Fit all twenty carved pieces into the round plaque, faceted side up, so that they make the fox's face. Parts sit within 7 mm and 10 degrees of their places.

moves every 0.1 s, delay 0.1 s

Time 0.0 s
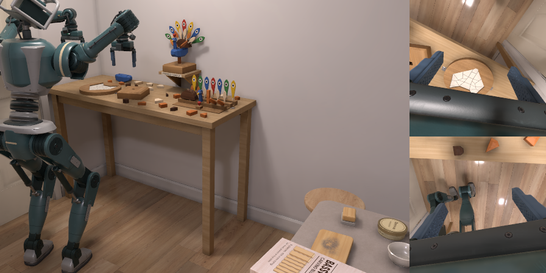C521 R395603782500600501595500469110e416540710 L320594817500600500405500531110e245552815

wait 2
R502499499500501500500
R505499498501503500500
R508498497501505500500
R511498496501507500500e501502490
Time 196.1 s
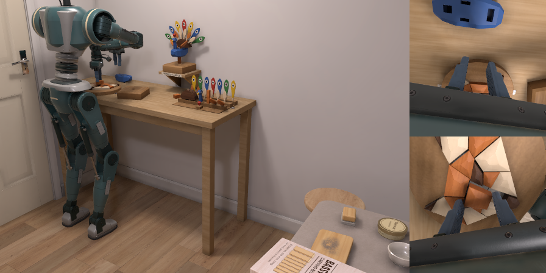C521 R335646876500600500497500400049e402578845 L359629917500600500575500434031e283580915

R501502500500501500500
R501505500
R501506500500500500500
R501505500500497500500
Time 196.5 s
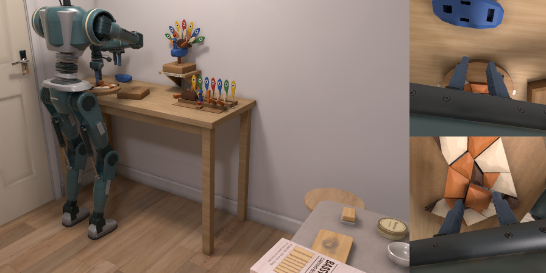C521 R335646876500600500496500400049e402579845 L359629917500600500575500434031e283580915

R500503500500495500500
R500502500
R500502500500502500500
R501502500500508500500
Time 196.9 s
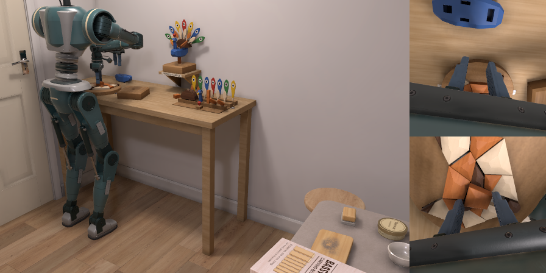C521 R335648876500600500501500400049e402579845 L359629917500600500575500434031e283580915

R501502500500509500500
R500502500500502500500
R500503500500497500500
R500504500
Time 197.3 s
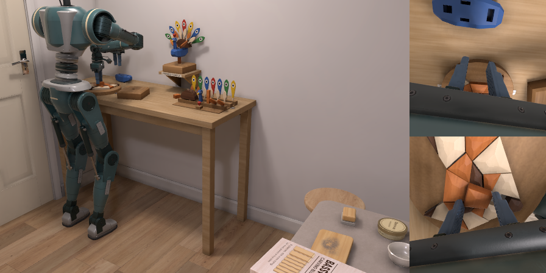C521 R336649876500600500493500400049e402580844 L359629917500600500575500434031e283580915

R500506500
R501499500
hold
hold
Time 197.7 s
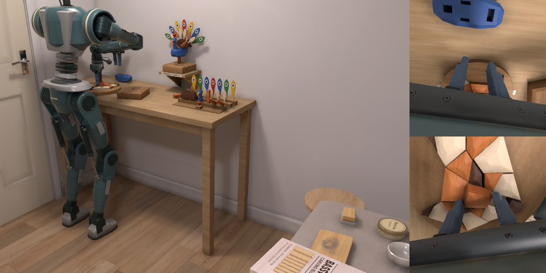C521 R335649876500600500495500400049e402580844 L359629917500600500575500434031e283580915

hold
hold
hold
R500497500
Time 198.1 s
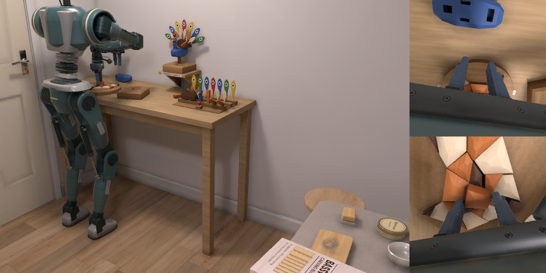C521 R336649876500600500495500400049e402580844 L359629917500600500575500434031e283580915

R500494500
R500495500
R500498500
hold
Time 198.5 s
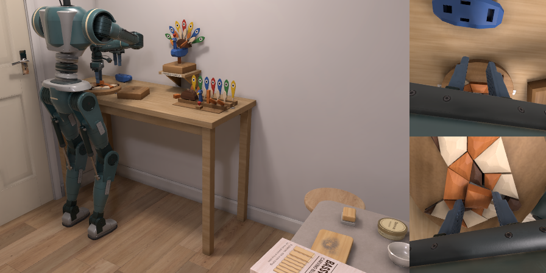C521 R336647876500600500495500400049e403579844 L359629917500600500575500434031e283580915

hold
R500500500500500503500
R499500501501502508500
R499500501502503512500
R499500500503504514500
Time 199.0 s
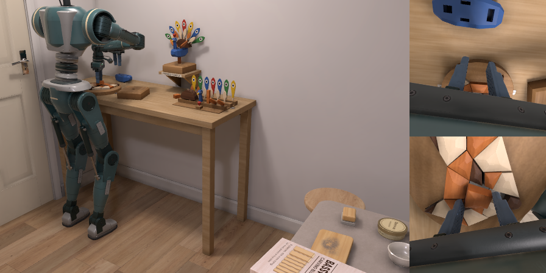C521 R335647877492600501493501400049e405580843 L359629917500600500575500434031e283580915

R500501500502502512500
R500502500501497506500
R499503500500495502500
R499503500500497500500
